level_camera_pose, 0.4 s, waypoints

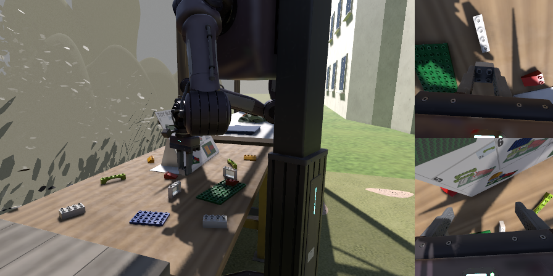R -74 202 1081, 0 100 0, 69 0 73, 110. L -83 287 885, -1 100 0, -75 -1 67, 30. Base. Camera 1106, 0 19 98, 100 1 0
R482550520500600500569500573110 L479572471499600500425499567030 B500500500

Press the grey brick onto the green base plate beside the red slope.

L511573472500600500419500558000
